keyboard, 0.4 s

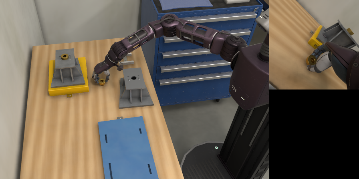R -148 1016 1064, 0 100 0, -99 0 -14, 30, tips 13 17 105, 18 60 105, 4 59 105, -11 56 102, -23 58 92. Base. Camera 1041, 1 71 70, 100 -2 0

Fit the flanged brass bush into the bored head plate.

> x18 thumb 1 13 -4 index 0 -10 -2 middle 0 -7 -2 little 0 -2 0
